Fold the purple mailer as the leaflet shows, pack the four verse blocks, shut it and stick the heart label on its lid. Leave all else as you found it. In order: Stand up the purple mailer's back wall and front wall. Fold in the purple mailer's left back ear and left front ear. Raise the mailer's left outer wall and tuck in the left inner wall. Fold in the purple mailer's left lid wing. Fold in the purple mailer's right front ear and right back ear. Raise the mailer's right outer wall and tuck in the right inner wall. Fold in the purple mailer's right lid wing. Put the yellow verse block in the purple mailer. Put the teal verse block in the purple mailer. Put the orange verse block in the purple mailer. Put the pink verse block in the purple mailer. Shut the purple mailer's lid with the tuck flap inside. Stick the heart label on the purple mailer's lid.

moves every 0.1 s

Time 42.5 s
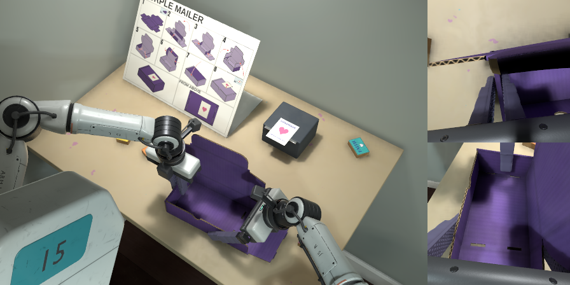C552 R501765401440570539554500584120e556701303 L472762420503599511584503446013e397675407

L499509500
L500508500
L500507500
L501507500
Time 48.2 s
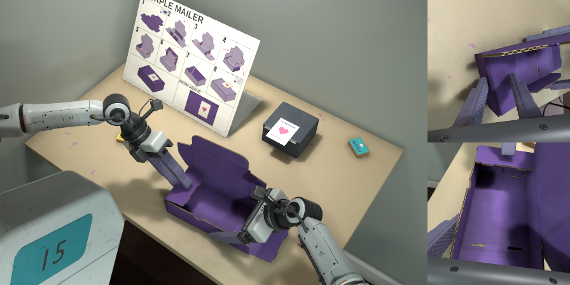C552 R501765400440570539554500584120e557701303 L474754418550584479568447450040e367691413

L501509499510499515500
L500510500510498515500
L499509501509498515493
L499507501509498515500e533478492
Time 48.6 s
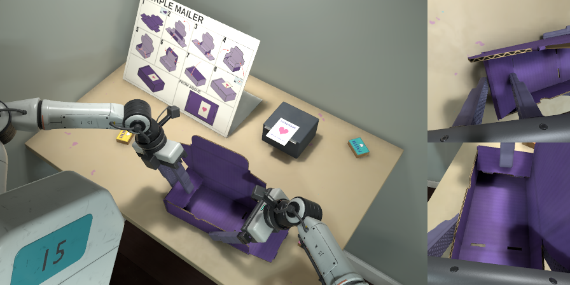C552 R501765401440570539554500584120e556701303 L474757418529595493579471446040e379683412

L501506500510498515500
L501507500510498515500
L501509499509499513497
L501512500507499511500
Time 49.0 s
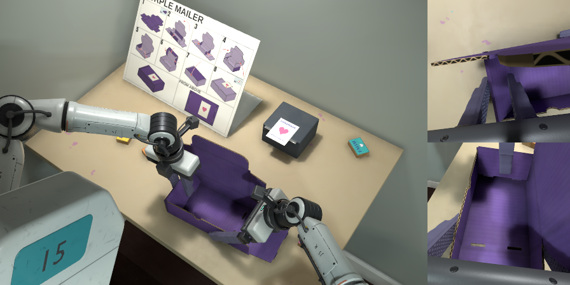C552 R501765400440570539554500584120e556701303 L474760418508599508584497446031e395675407

L501512500504499508497
L500509500502500504500
L499508500500501501490
L497506501500501500490
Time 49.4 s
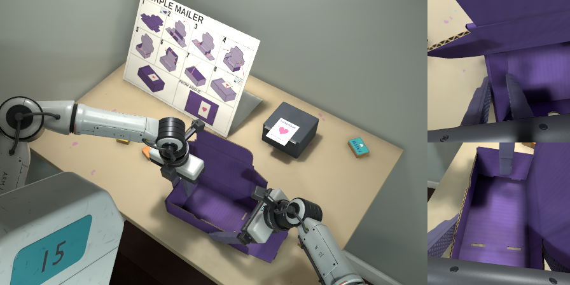C552 R501765400440570539555501584120e557701303 L474761418504599511585503447026e399674406

L496505502500501501490
L494503503500501502490
L493502503500501502490
L495500502500501502490
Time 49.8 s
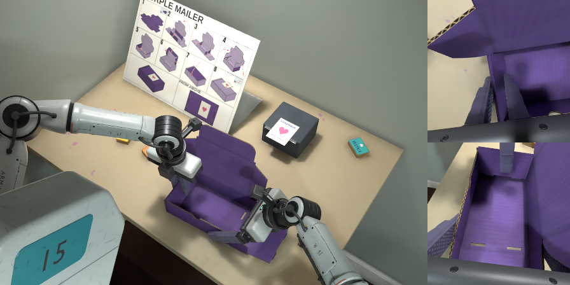C552 R501765401440570538554501584120e556701303 L473761419505599510585501447019e397674406

L497499502501501503490
L498498501
L499498500501502502495
hold
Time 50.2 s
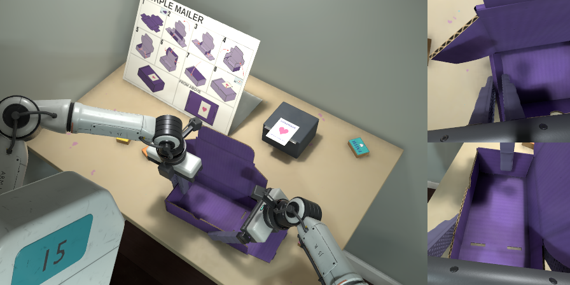C552 R501765401440570539554501584120e556701303 L473760419504599511585503447013e398674406

hold
hold
hold
L499498500500501502490
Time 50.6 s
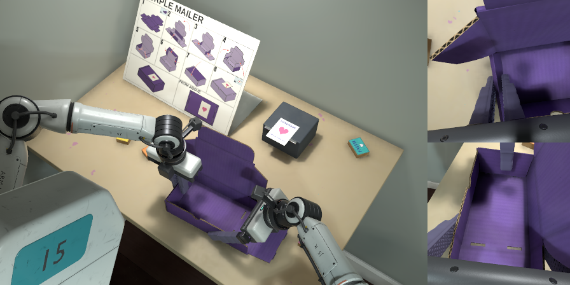C552 R501765401439570539554501584120e557701303 L472760419504599511585503447011e398674406

L499496500
L499496500500501502494
L499497499500501502495
L499498499500501502495
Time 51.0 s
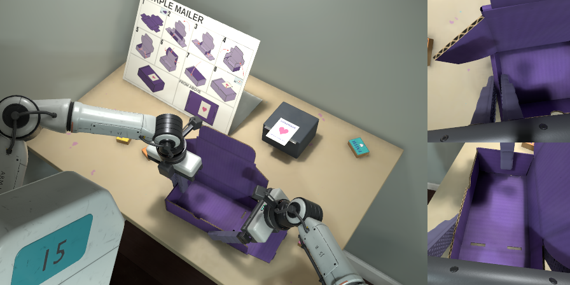C552 R501764401439569539554501584120e557702302 L472759419503599511585503447010e398673406

hold
L499498500500501501500
hold
hold
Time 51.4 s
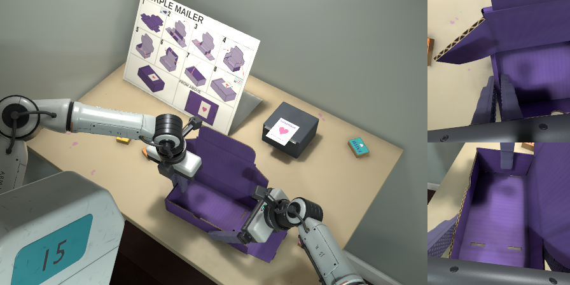C552 R501764401439569539554501584120e557702302 L472759420503599511585503447009e398673406

hold
hold
hold
L499502499499501501505
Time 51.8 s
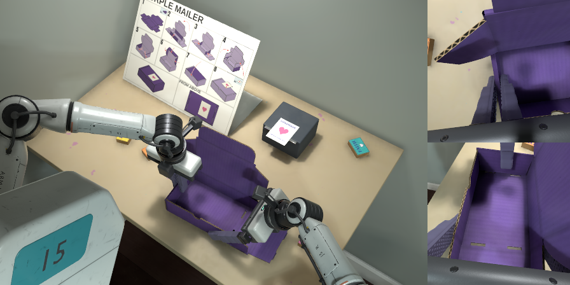C552 R501764401439569539554501584120e557702302 L472759420503599511585503447008e398673406

L499506499
L499509500499501500500
L499510500
L499511500500501501500
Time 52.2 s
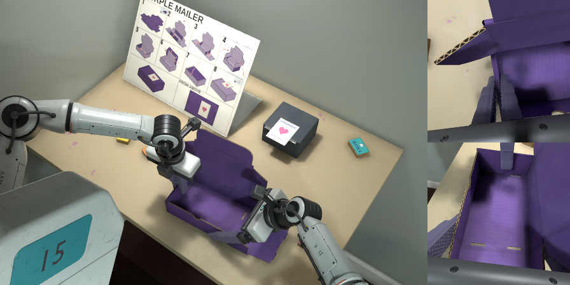C552 R501765400439570538555502584120e556701303 L472761419505599510584501447008e397674407

L499512500
L499512500
hold
hold
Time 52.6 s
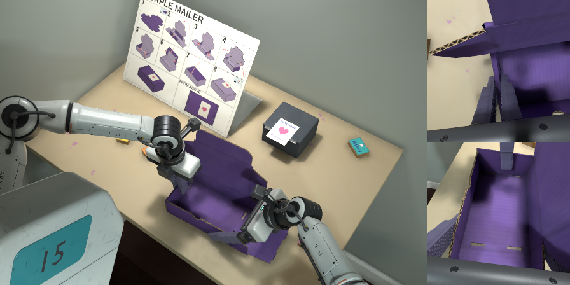C552 R501765400439570538555502584120e556701303 L472761420505599510584501446008e397675407

hold
hold
L499511499499501501500
L499512499499501500500
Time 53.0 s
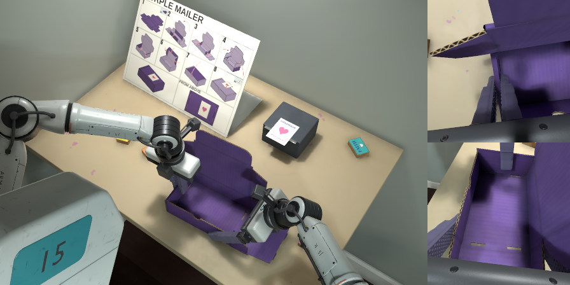C552 R501765400440570538555502584120e556701303 L472761420506599510584501446008e397675407

L500512499498501499500e499503502
L500512499497501498500e497503503
L500512499497501498500
hold
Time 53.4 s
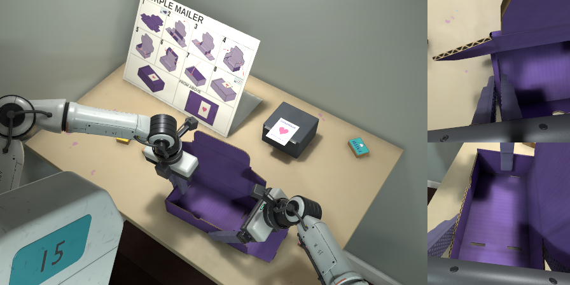C552 R501764400440570538555502584120e556700303 L472761420508599509584498446008e395674407

hold
L500512498498501499500
L501513498496501497500
L501514498495501494500
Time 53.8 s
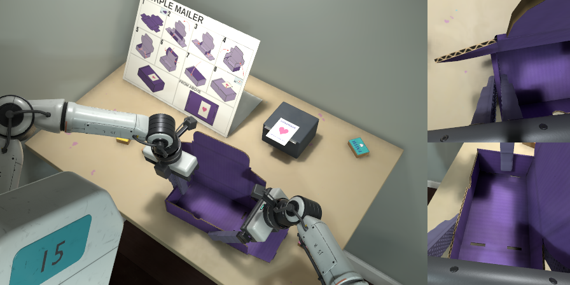C552 R501764400440570538555502584120e556700303 L472762420511599507584495446009e394675408

L502515498493502492500
L502516497493502492500
L502516497495502494505
hold
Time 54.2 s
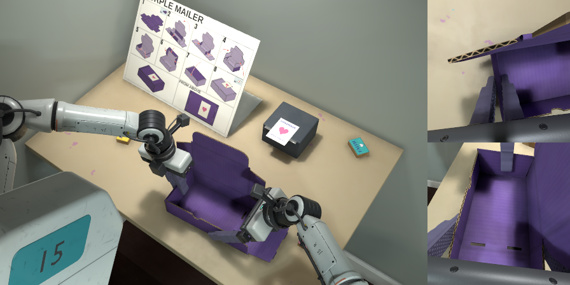C552 R501764400440571538555502584120e556700304 L473762419518598502583486446011e388678410

hold
hold
L501516498497502499505
hold
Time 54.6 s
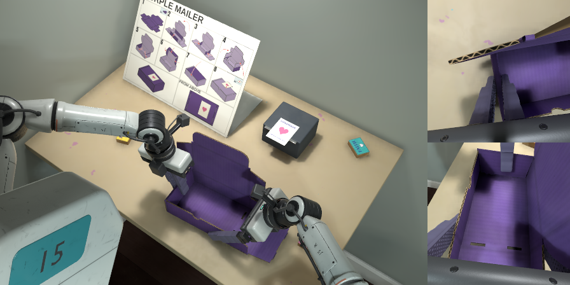C552 R501764400440570538555502584120e556700303 L473762419518598502583486446012e388678410

L501515498
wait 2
L500511498501501503500
L499508499503500507500
L499505499504500509504
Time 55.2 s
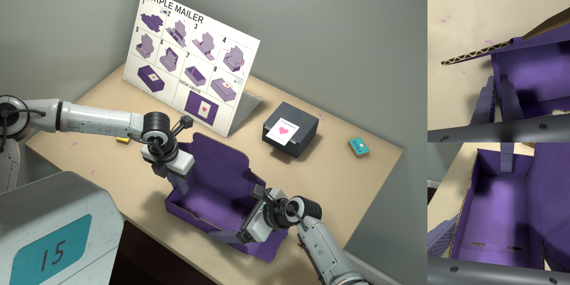C552 R501765400440570538555502584120e556700303 L473762419512599506584492446010e392676409

R501502501501499498510 L498502499504500509504
L499500499503500506504
L499500499502500503500
R503498499
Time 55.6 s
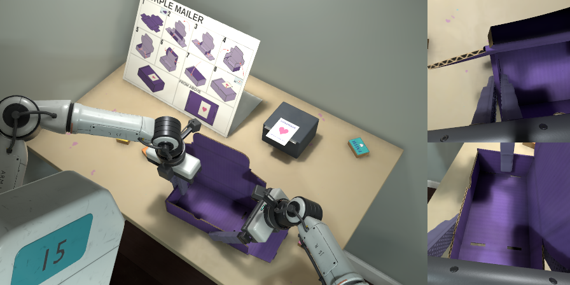C552 R501765400439570538554501584126e557701303 L472762419504599510585502447008e397674407

R506493497 L500500500500501501504
R514484491501500500500 L500501500
R523477485501500501500
R528476482501500503500
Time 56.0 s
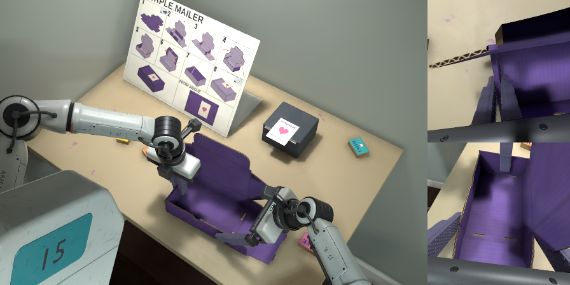C552 R507758397440570539554500584128e558699297 L472762419504599510584502446008e397675407

R528480481502500504496
R523488482502500503500
R514493483501500502493
R501495483501499503493
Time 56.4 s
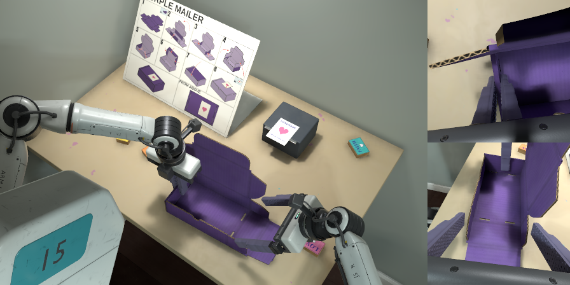C552 R517752389437566541554500584121e561701286 L472762419504599510584502446008e397675407

R491496483502499504493e502500482
R486496486503500505493e502502481
R482494491504501505493 L499501501501500501500
R477494500504501507493
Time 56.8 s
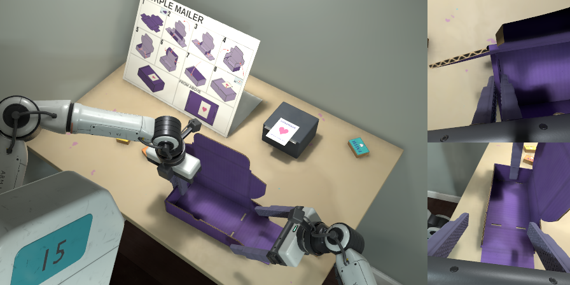C552 R512749383433559544554499584107e562702278 L472762419504599510584502446008e397675407

R473493508505502508493
R469493514505502508493
R467493517504502507493
R465496521504503505493 L500501500
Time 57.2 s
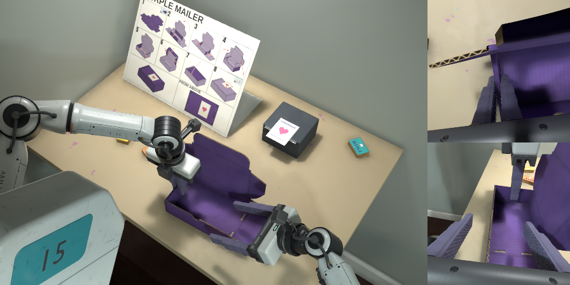C552 R498746388428548550557500582093e562705281 L472762419504599509584502446008e397675407

R463499524503503504493e496499527
R462500526503503504493e494496531
R462500527503503503493e492499534
R464501526502503503493e491500533
